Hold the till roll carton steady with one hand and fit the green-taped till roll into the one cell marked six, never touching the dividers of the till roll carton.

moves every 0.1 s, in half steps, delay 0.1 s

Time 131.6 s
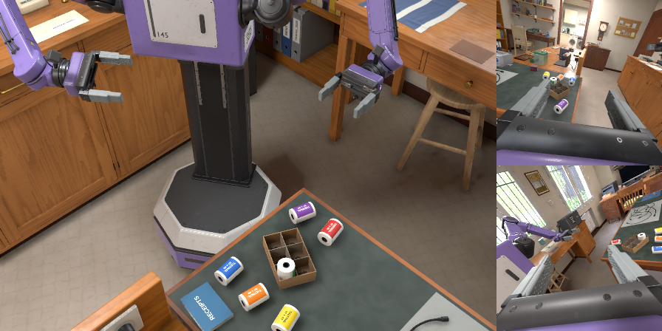C546 R424688501599507490488532406094e334651575 L549715505434507425425499566094e569646597

hold
L500500498
L501504492500498500500
L503510482502496500500
L505516467504494498500e515520493
L506522451506492498500e521530490
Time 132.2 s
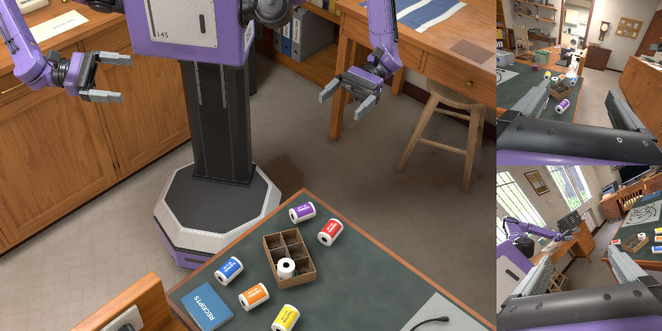C546 R424688501599507490488532406094e334651575 L550716502436508424423498564094e570648596

L507528435508488497500e527540486
L506534421510486495500e532546479
L503536408510484495500e536554471
L502538396511482493500e537560465
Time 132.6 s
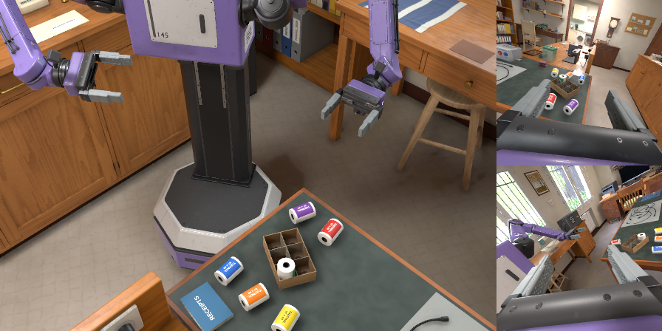C546 R424688501599507490488532406094e334651575 L551722489442513420419497559094e576656592

L497538386513480491500e535564457
L494532378515478489500e532566449
L488526373515478489500e530572442
L480516369515478489500
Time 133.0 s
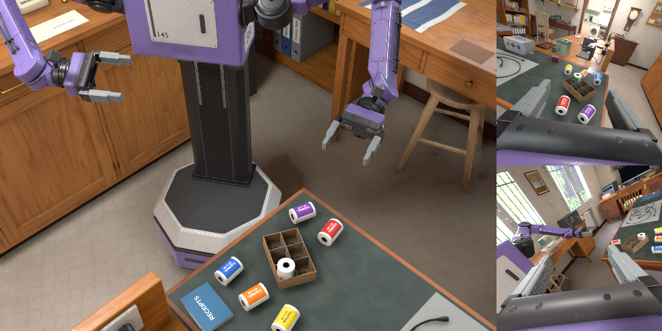C546 R424688501599507490488532406094e334651575 L550728468452522415413497549094e582668583

L474506368517478487500
L466494370519476486500
L458480377519478486500
L451468387519478488500
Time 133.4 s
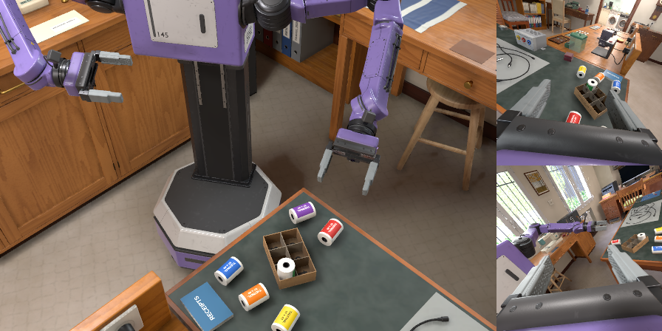C546 R424688501599507490488532406094e334651575 L544728445465534413407499537094e584679568

L448456400519480488500
L445444412519480490500
L442436426519482490500
L437432441519484492500
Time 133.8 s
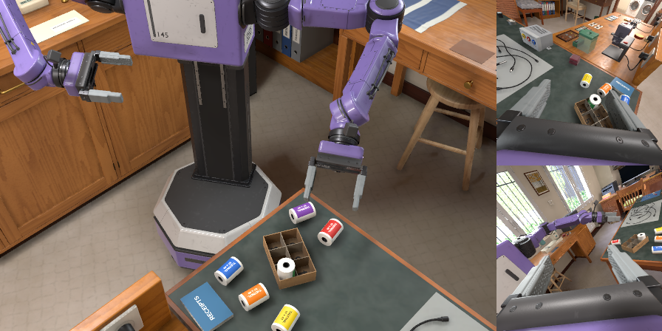C546 R424688501599507490488532406094e334651575 L535720429477547414403501526094e582685552

L434432457520486494500
L436432471518488497500
L440434481518490497500
L445438490516492497500
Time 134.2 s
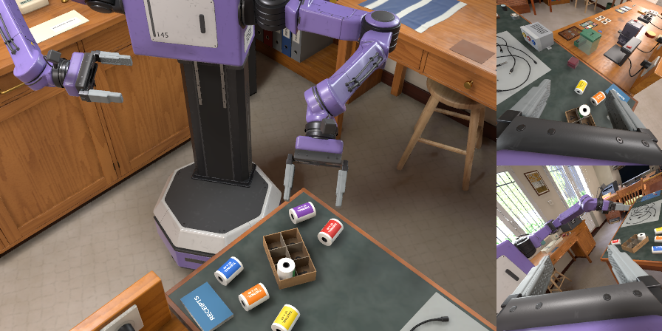C546 R424688501599507490488532406094e334651575 L524708422485557419402501519094e576686538

L450446498514494499500
L456456503512496499500
L466466505510496499500
L476476504
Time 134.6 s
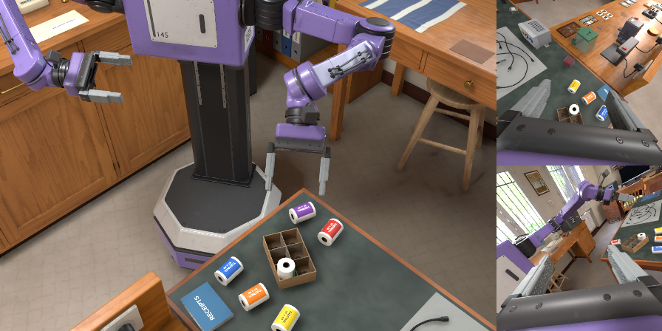C546 R424688501599507490488532406094e334651575 L516700422488563423401500516094e571685530

L488486501
L494494500
hold
hold
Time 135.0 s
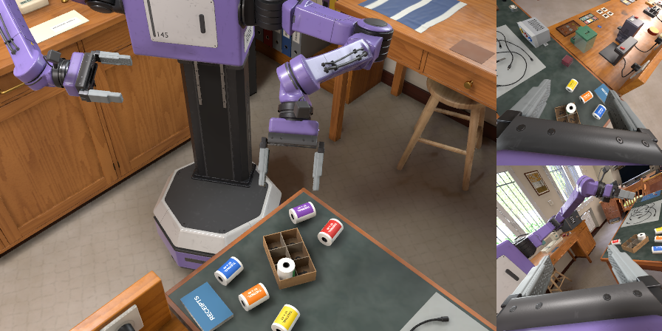C546 R424688501599507490488532406094e334651575 L514698422488564424401500515094e570684529

hold
R500500500
R503504492500502502500
R512510477500506506500
R523518458503510512500e516498471
R535526437503516518500e523500456
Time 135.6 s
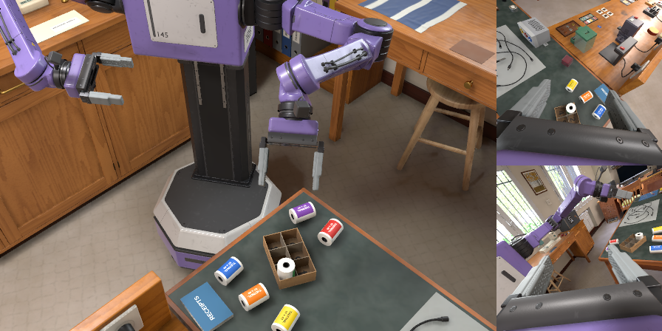C546 R426690498599510487484532406094e335650572 L514698422489564424401500515094e570684529

R550532416504520522500e532502443
R562536401502526524500e545504428
R579540387502530522500e554510420
R595538382500534520500e563520411
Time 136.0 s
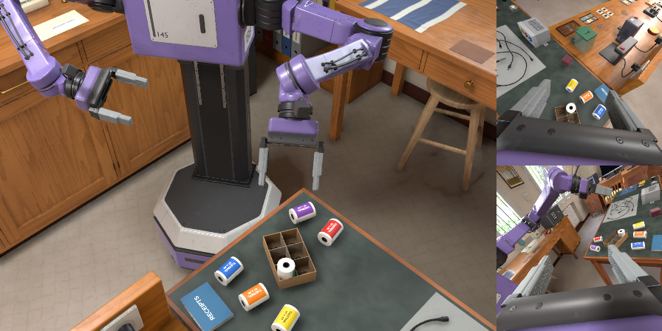C546 R436696481594524474468530410094e342651561 L514698422489564424401500515094e570684529

R611534381499538516500e573530406
R623524384499542512500e581540407
R632516393500544504500e587552411
R637508407502548498500
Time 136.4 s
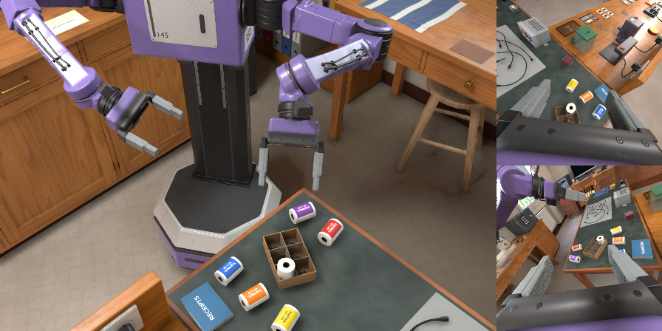C546 R457701461583531454446527420094e357657544 L514698422489564424401500515094e570684529

R634502421505548490500e595572426
R626498438511550485500e597578436
R613494451514550479500e596580448
R598498466520550476500e591582461
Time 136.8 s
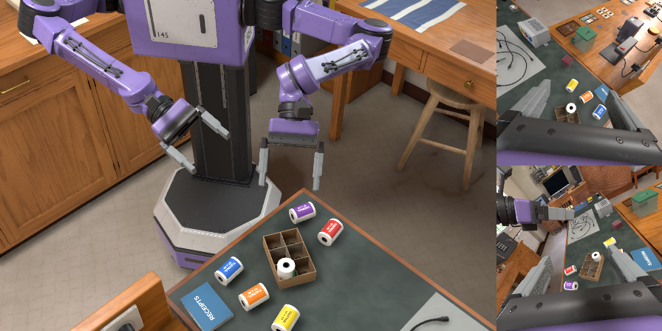C546 R480701449569529434428535440094e375669533 L514698422489564424401500515094e570684529

R579504480524546476500e584578471
R561508489524542478500e575568482
R548512496525536482500e569558489
R534514501521530484500e556548494
